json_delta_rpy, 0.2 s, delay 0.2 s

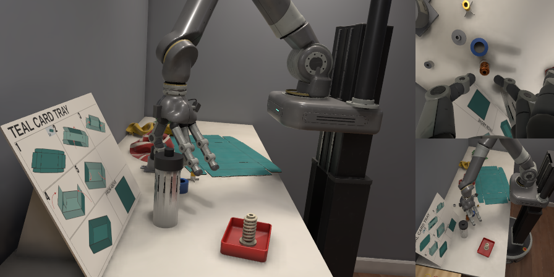R 477 241 108, 0 0 -100, -72 69 0, 40, tips 0 -33 176, 30 125 157, 0 31 178, -30 123 158. Camera 456 1182 405, -8 -97 -24, -100 6 8

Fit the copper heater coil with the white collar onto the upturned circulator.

{"arm": {"position": {"x": -0.8, "y": 0.5, "z": -11.1}}}
